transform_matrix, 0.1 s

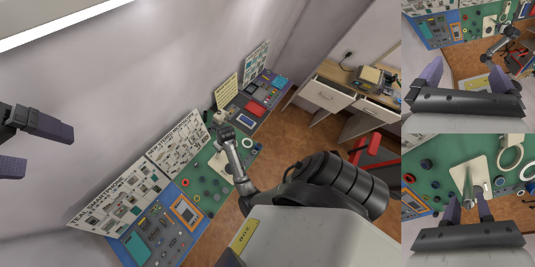R 309 -337 231, 0 0 -100, -14 -99 0, 35. L 460 83 753, -16 -22 -96, -26 -93 26, 94. Base. Camera 203 -47 971, 31 -34 -89, -74 -68 0
right matrix: 0.990 -0.141 -0.004 0.309 -0.141 -0.990 -0.001 -0.337 -0.004 0.001 -1.000 0.231; gripper: 0.035
left matrix: 0.951 -0.263 -0.164 0.460 -0.296 -0.929 -0.224 0.083 -0.093 0.262 -0.961 0.753; gripper: 0.094
base: 0.000 0.000 0.000

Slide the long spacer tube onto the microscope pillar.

right matrix: 0.998 -0.062 0.007 0.313 -0.062 -0.998 -0.013 -0.347 0.008 0.013 -1.000 0.264
